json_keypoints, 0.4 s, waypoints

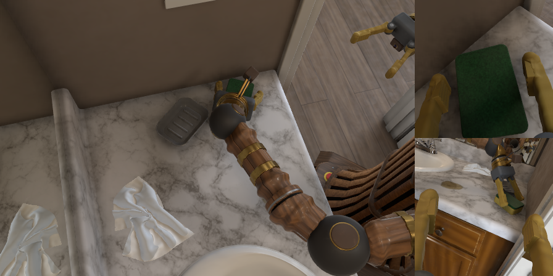R 351 -9 141, 45 89 -8, 89 -45 -1, 100. L 587 176 34, 20 -72 -66, -96 -26 0, 86. Camera 422 655 841, 19 -38 -91, -86 -50 3
{"right": {"points": [297.7, -115.7, 149.8, 297.5, 18.1, 141.1, 404.8, -35.6, 140.2]}, "left": {"points": [563.3, 263.3, 113.2, 535.5, 162.4, 33.9, 638.3, 190.3, 33.8]}}

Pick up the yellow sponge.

{"right": {"points": [297.7, -115.8, 149.7, 297.6, 18.1, 141.1, 404.9, -35.7, 140.1]}, "left": {"points": [564.7, 259.9, 107.8, 536.4, 159.6, 28.0, 639.2, 187.5, 27.6]}}
